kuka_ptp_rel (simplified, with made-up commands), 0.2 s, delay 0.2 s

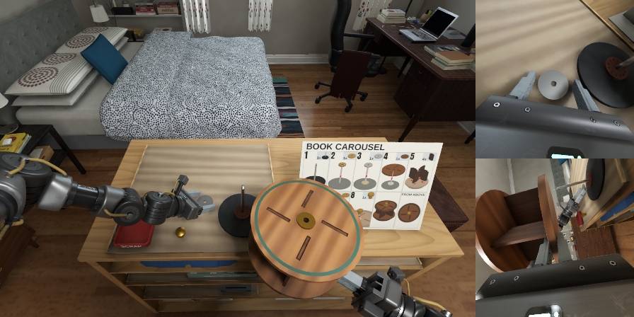R joints 22 66 -91 124 28 20 -57, 331 -170 195, 45 89 1, 1 1 -100, 12. L joints 65 40 -123 92 13 -22 -99, 573 191 25, 61 -46 -65, -60 -80 0, 72. Torso joints 928. Camera 130 10 734, 68 9 -73, 13 -99 0

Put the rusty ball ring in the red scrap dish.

R: PTP_REL {A1 0.01, A2 0.01, A3 0.02, A4 -0.05, A5 0.01, A6 0.07, A7 0.08}
R: GRIP(0.0)
L: PTP_REL {A1 2.53, A2 0.23, A3 0.53, A4 4.69, A5 -2.94, A6 -1.91, A7 0.08}
